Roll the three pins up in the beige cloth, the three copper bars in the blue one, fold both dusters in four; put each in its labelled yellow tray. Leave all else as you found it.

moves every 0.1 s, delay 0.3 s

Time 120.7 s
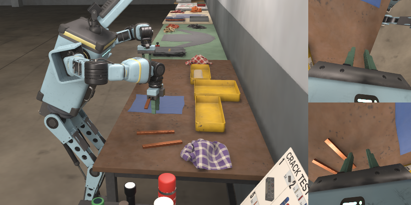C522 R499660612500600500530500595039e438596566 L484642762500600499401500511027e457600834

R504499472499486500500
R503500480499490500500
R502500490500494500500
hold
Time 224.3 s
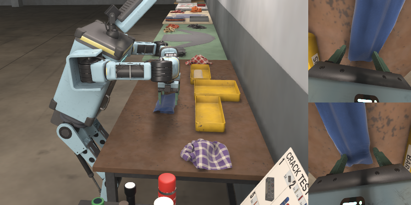C522 R516671665500600500599500488079e506602591 L521672704500600501401500513079e506618780

R500505501 L500505500
R500508501 L500508500e500500500
R500509500 L500509500
R500510500 L500509500
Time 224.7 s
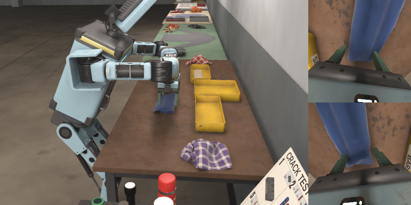C522 R516672665500600500599500488079e506602591 L521673704500600501401500513079e506618781

R500510500 L499510500499500501500
R500508500500501500500 L500508499
R500506500 L500506500
L500503500
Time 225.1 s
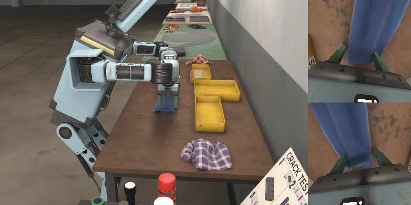C522 R516676666500600500599500488079e506605591 L521677704500600501401500513079e506619781

R500501500
hold
hold
R500500500500500500493 L500500500500500500493
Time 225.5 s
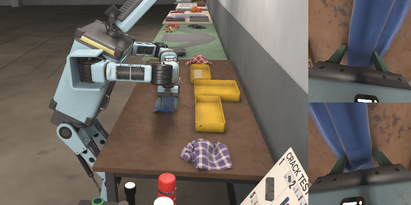C522 R516678666500600500599500487079e506606591 L521679704499600500401499513079e506621781

hold
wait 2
R501500500500500500493 L500500500500500500493
hold
hold
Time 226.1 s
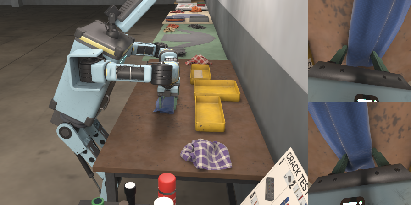C522 R516678666500600500599500487072e506606591 L521679704499600500401499513072e506621781

R500500500
R500500500500500500492 L500500500500500500494
hold
hold
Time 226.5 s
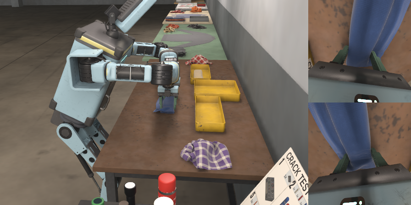C522 R516678666500600500599500487066e506606591 L521679704499600500401499513065e506621781

hold
R499500500500499500490 L500501500500500500490
hold
hold
hold
